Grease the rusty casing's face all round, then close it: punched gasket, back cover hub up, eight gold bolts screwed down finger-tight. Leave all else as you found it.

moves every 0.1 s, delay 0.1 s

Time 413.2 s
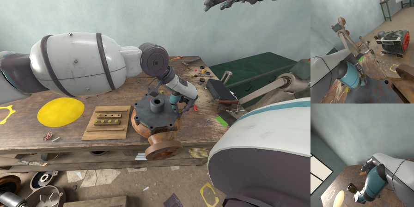C548 R572512419412538471469502595084t521506653i530610655m506610655e621453306 L528588326504600504400504496002t522457653i524425655m509444578e397530283 E462548

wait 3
L499503500
L499503499t502487497
L500503498
L501503499
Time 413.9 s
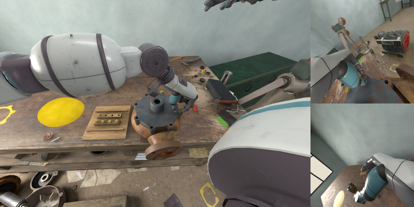C548 R572512419412538471469502595084t521506653i530610655m506610655e621453306 L527588326504600504400504496002t522457653i524425655m509444578e396530283 E462548

L502503500
L501503501
L500503501
L499503501
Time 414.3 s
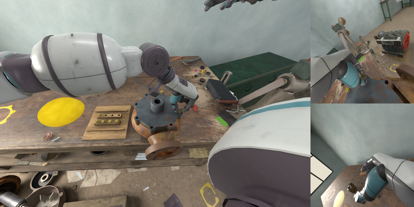C548 R572511419412538471469502595084t521506653i530610655m506610655e621453306 L528588327504600504400504496002t522457654i524426655m509444578e397530283 E462548

L498503500
L499503500
L500503500
hold
hold
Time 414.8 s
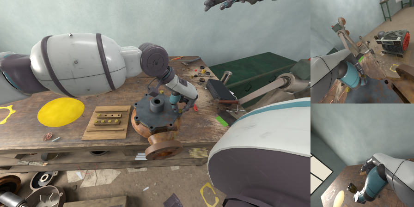C548 R572511419412538471469502595084t521506653i530610655m506610655e621453306 L528588327504600504400504496002t522457654i524425655m509444578e397530283 E462548

hold
Lt501491497i501510497
L500502500t500497499i500504499
L500499500t500501500i500499500
L500496500
L500489500i500499500e502490500
L500482500t500501500i500499500
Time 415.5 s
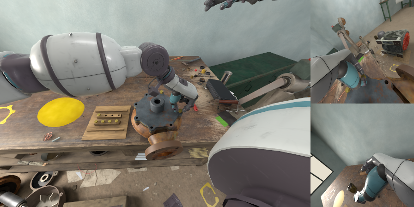C548 R572512419412538471469502595084t521506653i530610655m506610655e621453306 L528587326504600504400504496005t522459654i524423655m509444578e397529283 E462548

L500476500t500503500i500497500m500500502
L497475500t500507500i499494500m500501506
L483471502i499496500m500501505
L467472504499500500500m500500506e481491483
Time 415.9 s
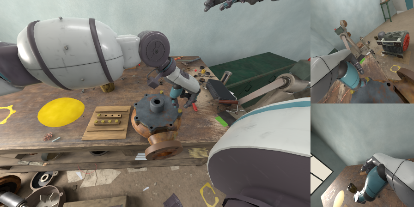C548 R572512419412538471469502595084t521506653i530610655m506610655e621454306 L527577327504600504400504496010t522463654i524419655m509445582e395525281 E462548

L453481506m500499505
L446493507t499500500m500501508
L443501507498500500500m500502505
L443503508m500501504e470512470
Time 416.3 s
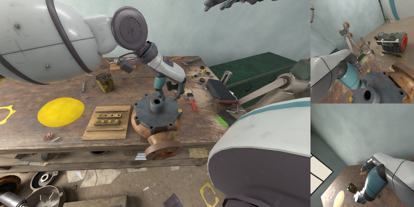C548 R572512419412538471469502595084t521506653i530610655m506610655e621453306 L508571329504600504400505496013t522465654i523418655m509445590e383527270 E462548

L443503508e474509471
L443502508499500501500e476507471
L443502507m500500501e479509473
L443503507498500500500e481511475
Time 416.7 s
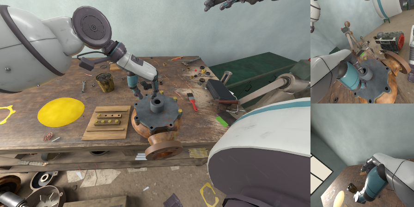C548 R572512419412538471469502595084t521506653i530610655m506610655e621454306 L484572331505600502400505496013t521465654i523418655m509446592e372532258 E462548

L443503507e483510476
L443504508e485507477
L445507508499500501500e486507477
L448515507e489510481
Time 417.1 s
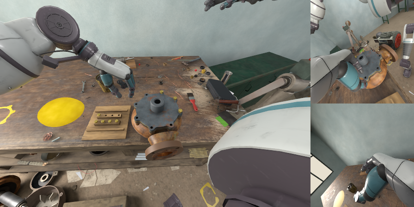C548 R572511419412538471469502595084t521506653i530610655m506610655e621453306 L462573334506600501400506496012t521465654i523418655m509446593e366535248 E462548

L457523505
L468529504499500501500
L480535503
L487537503e499517496
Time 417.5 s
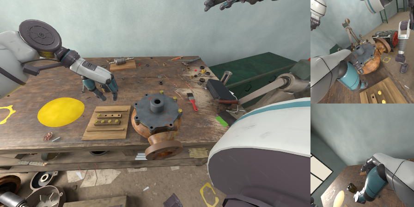C548 R572512419412538471469502595084t521506653i530610655m506610655e621453306 L446582336506600500400506496012t521465654i523418655m509446593e363543243 E462548

L494539501e500515498
L498540500e500517497
L500541499500500500500e501520498
L500540500e502520499
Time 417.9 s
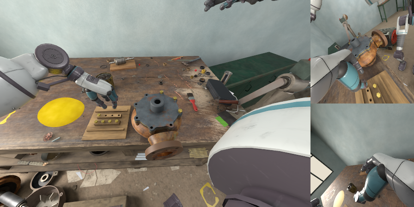C548 R572512419412538471469502595084t521506653i530610655m506610655e621453306 L443599336505600500400505496012t521465654i523418655m509446593e363550242 E462548

L500540500e502520498
L500539500e503520499
L500534500e503517499
L501527500e502513499
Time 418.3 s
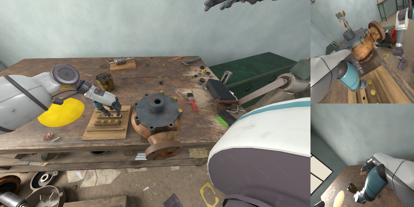C548 R572512419412538471469502595084t521506653i530610655m506610655e621453306 L443615336505600500400505496012t521465654i523418655m509446593e364558241 E462548

L500515500
hold
hold
hold
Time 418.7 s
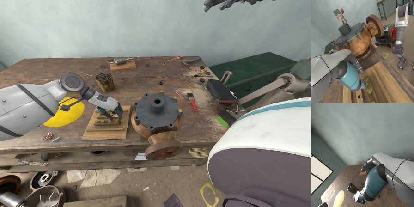C548 R572512419412538471469502595084t521506653i530610655m506610655e621453306 L443620336505600500400505496012t521465654i523418655m509446593e364559241 E462548

hold
L500507501
L500513501
L500517500
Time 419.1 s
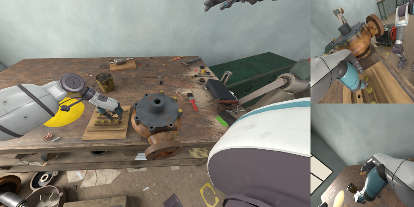C548 R572512419412538471469502595084t521506653i530610655m506610655e621453306 L443623336505600500400505496012t521465654i523418655m509446593e365561241 E462548

L500514500
L500509500
Lt500501500
hold
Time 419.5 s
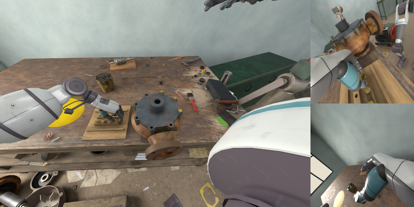C548 R572512419412538471469502595084t521506653i530610655m506610655e621453306 L443626336505600500400505496011t521464653i523418655m509446593e365563241 E462548

Lt500502500
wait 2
Lt500503500
Lt500498500i501505499
Lt500496500i501507499
Lt500497501
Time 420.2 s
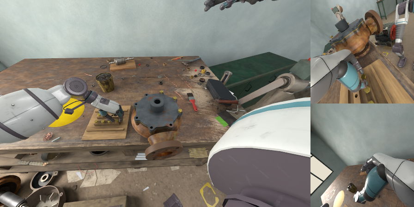C548 R572512419412538471469502595084t521506653i530610655m506610655e621453306 L443626336504600500400504496009t521463653i524422655m509446593e365563241 E462548

Lt500496500i500504500
Lt500495500i500503501
Lt500494500i500503501
Li500498500
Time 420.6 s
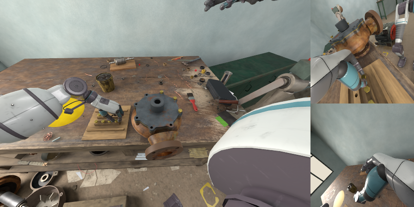C548 R572512419412538471469502595084t521506653i530610655m506610655e621453306 L443626336504600500400504496005t522461654i524426656m509446593e365563241 E462548

Lt500496499i501504499
Lt500492497i501510497m500500497
Lt501488496i502515496m500501496
L500501500t501486495i502514495
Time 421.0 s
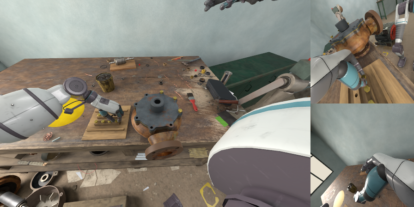C548 R572512419412538471469502595084t521506653i530610655m506610655e621453306 L443626336504600500400504496003t521460653i524427655m509446590e365563241 E462548

L500497500t501485496m500500496
L500489500m500500496e498493500
L500478500t502486496i502513496m500500496e497487500
L500473500m500500496e497485500
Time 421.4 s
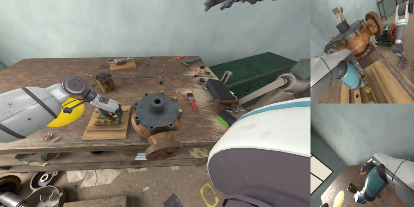C548 R572511419412538471469502595084t521506653i530610655m506610655e621453306 L443622336505600500400505496002t521459653i524427655m509447586e365560241 E462548

L500473500e498486501
L501470500m500500496e498485502
L503461501e499481504
L509453504m500499497e501477509
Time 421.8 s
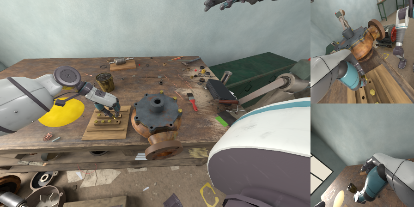C548 R572512419412538471469502595084t521506653i530610655m506610655e621453306 L443609336505600500400505496002t521459653i524427655m509446581e364554242 E462548

L518453508e505476515
L527459511e509479521
L534464514t503487496m500499499e514481527
L540472516e518484531
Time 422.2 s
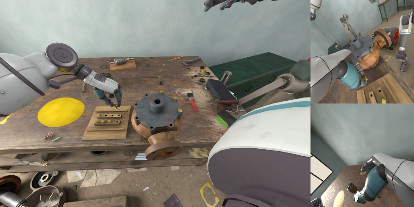C548 R572512419412538471469502595084t521506653i530610655m506610655e621453306 L453591341505600500400505496002t521459653i524427655m509445580e367545250 E462548

L543476518e521486533
L545479518e522487532
L546480518e524487532
L544481518e525488531
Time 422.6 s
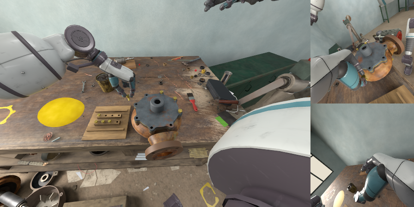C548 R572512419412538471469502595084t521506653i530610655m506610655e621453306 L471582348505600499400505496003t521459653i524427655m509444579e376539263 E462548

L541484516e525489529
L535489514e522492524
L529495512e518496518
L519503508
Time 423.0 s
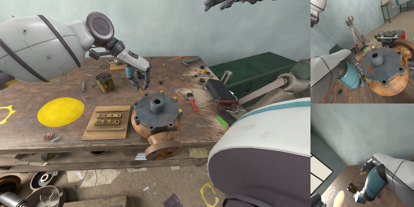C548 R572512419412538471469502595084t521506653i530610655m506610655e621453306 L485577354505600499400505496003t521459653i524427655m509444579e385535273 E462548

L509512504
L502514501
hold
hold
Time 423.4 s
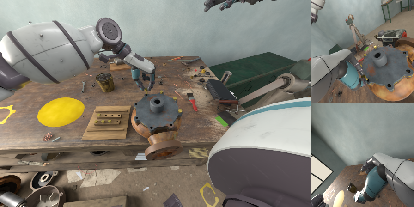C548 R572512419412538471469502595084t521506653i530610655m506610655e621453306 L488581355505600500400505496003t521459653i524427655m509444579e387538275 E462548

hold
hold
hold
hold
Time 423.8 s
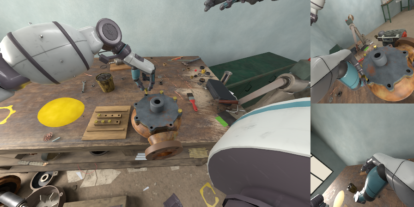C548 R572512419412538471469502595084t521506653i530610655m506610655e621453306 L488581355505600500400505496003t521459653i524427655m509444579e387538275 E462548

L500503498502500501500
L501506497503500501500
L501508498502500501500
L500508500
L500505500
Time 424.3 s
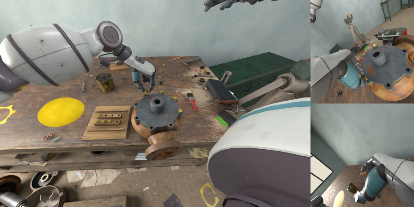C548 R572512419412538471469502595084t521506653i530610655m506610655e621453306 L488584355504600502400504496003t521459653i524427655m509444579e386539274 E462548

hold
L500500500
hold
hold
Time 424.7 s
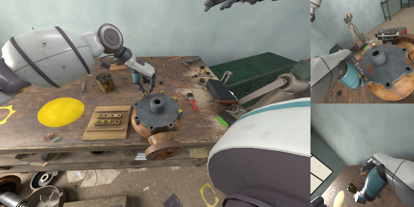C548 R572512419412538471469502595084t521506653i530610655m506610655e621453306 L488585355504600502400504496003t521459653i524427655m509444579e386539274 E462548

L500504500
L500508500e500501500
L500509500
L500507500
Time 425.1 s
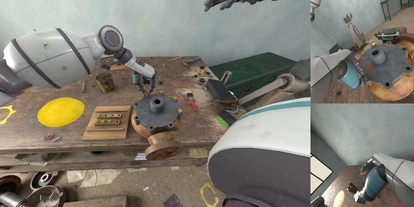C548 R572512419412538471469502595084t521506653i530610655m506610655e621453306 L488587355504600502400504496003t521459653i524427655m509444579e386540274 E462548

hold
hold
hold
Lt503490498i502510497
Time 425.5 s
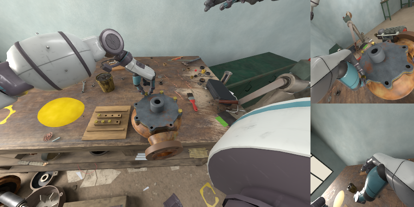C548 R572512419412538471469502595084t521506653i530610655m506610655e621453306 L488588355504600502400504496005t521461653i524427655m509444579e386540274 E462548

Lt501496499i501503499
Lt500501500i500499500
hold
Li499499500
Lt500500499
Lt500502500i499497500
Lt501506500i499493500m500501503
Lm500503505
Lt501503500m500501509
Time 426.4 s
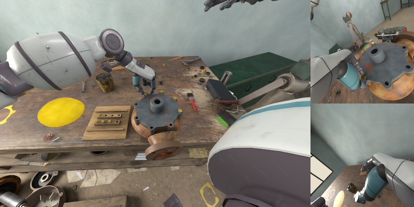C548 R572512419412538471469502595084t521506653i530610655m506610655e621454306 L488588355504600502400504496013t521466653i523420655m509446582e386540274 E462548

Lt500499500m500499506
Lt500498500m500500504
Lm500500503
L500497500m500500503
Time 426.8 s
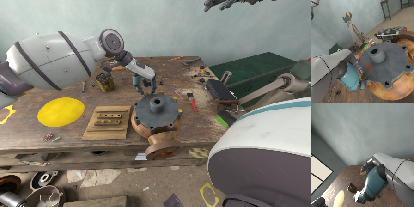C548 R572512419412538471469502595084t521506653i530610655m506610655e621454306 L488588355504600502400504496012t521465653i523419655m509446589e386540274 E462548

L500493500
L500487500m499500503
L499483500m499500503
L493484499
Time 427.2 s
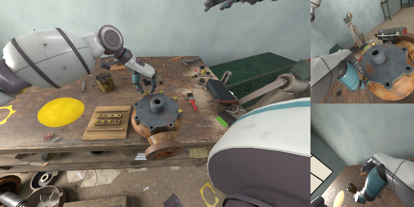C548 R572512419412538471469502595084t521506653i530610655m506610655e621454306 L488584355504600502400504496012t521465653i523419655m508446592e386539274 E462548

L485489499e492492492
L470499497e485499485
L457507496e480506479
L448513495499500500500e478512476
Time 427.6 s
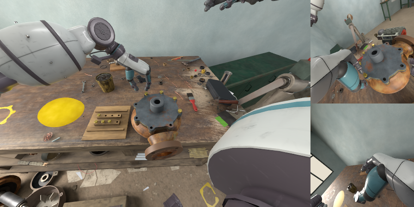C548 R572512419412538471469502595084t521506653i530610655m506610655e621453306 L477582353504600502400504496013t521465653i523419655m508446593e380538269 E462548

L447511496e479510475
L448511496499500500500e481509476
L449511496499500500500e483508477
L448513496e485508479
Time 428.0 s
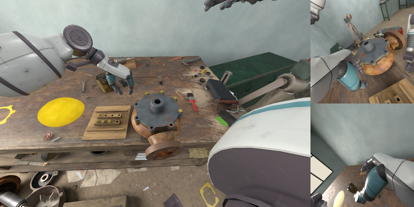C548 R572512419412538471469502595084t521506653i530610655m506610655e621453306 L456587351505600502400505496013t521465653i523419655m508446593e373542258 E462548

L448512496499500500500e486507479
L448512495e487507480
L448512495499500500500e488506480
L448515495e490507483
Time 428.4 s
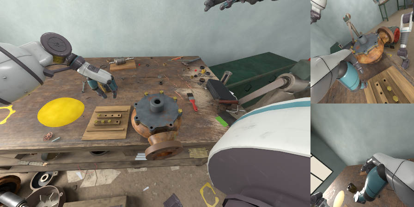C548 R572512419412538471469502595084t521506653i530610655m506610655e621453306 L435592349505600501400505496013t521465653i523419655m508446593e367546249 E462548

L450516496e492506486
L457520497499500501500e494508488
L465524497e496510491
L475529498499500500500e498513493
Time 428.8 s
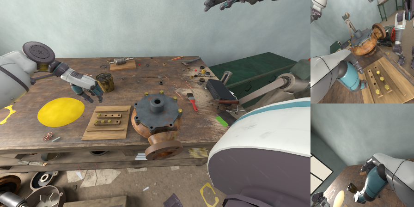C548 R572512419412538471469502595084t521506653i530610655m506610655e621453306 L417600348505600501400505496013t521465653i523419655m508446593e364549244 E462548

L483533499e500514497
L492536499
L498536499
L500531500
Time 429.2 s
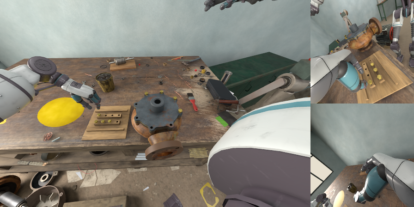C548 R572511419412538471469502595084t521506653i530610655m506610655e621453306 L412614347506600500400506496013t521465653i523419655m508446593e364556242 E462548

L500524500
L500514500
Le500498501
hold
